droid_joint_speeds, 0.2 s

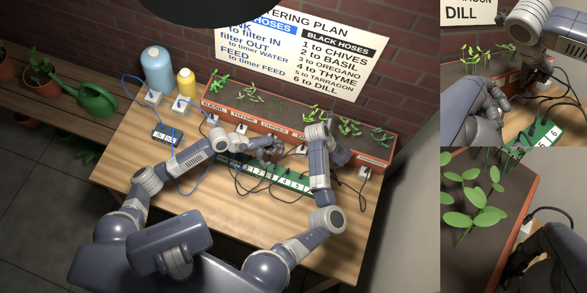R joints 32 72 -68 49 27 -98 109, 634 -401 929, 15 2 -99, -12 -99 -4, 0, tips 16 38 125, 23 50 125, 6 56 126, -10 41 59, -22 40 54. L joints 6 55 -53 74 73 -51 25, 520 -179 1023, -31 -68 -66, -84 52 -14, 26, tips 16 -18 107, 17 -75 107, 6 -43 75, -10 -40 66, -22 -39 60. Torso joints 587. Base. Camera -81 -150 2372, 40 12 -91, 26 -97 -2

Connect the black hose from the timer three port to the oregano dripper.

[0.00, 0.00, 0.00, -0.02, 0.00, 0.01, -0.01, 1.00, 0.000, -0.011, 0.000, 0.003, 0.009, 0.000, 0.001, 0.011, 0.005, 0.000, 0.001, 0.007, 0.004, 0.000, 0.008, 0.00, 0.00, 0.00, 0.00, 0.00, 0.00, 0.00, 0.73, 0.000, 0.000, 0.000, 0.000, 0.000, 0.000, 0.000, 0.000, 0.000, 0.000, 0.000, 0.000, 0.000, 0.000, 0.000, 0.000, 0.000, 0.000, 0.00]
